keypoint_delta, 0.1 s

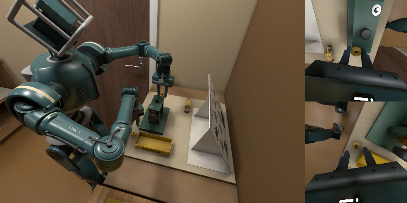R -92 625 576, -1 100 0, 91 1 42, 42. L 64 538 739, 0 100 0, -92 0 39, 31. Base. Camera 715, 1 63 78, 100 -2 0

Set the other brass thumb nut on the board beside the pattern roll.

R500500500 L500497500502500476498500524
